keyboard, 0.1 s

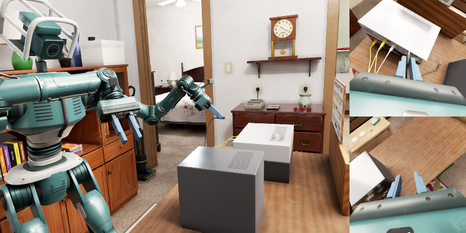R -131 193 708, 40 72 -57, -82 0 -58, 33. L 185 245 1174, 69 72 -8, -11 0 -99, 11. Base. Camera 494, -1 20 98, 100 6 0

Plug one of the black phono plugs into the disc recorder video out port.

L> a1 f7 w1 e1 x11
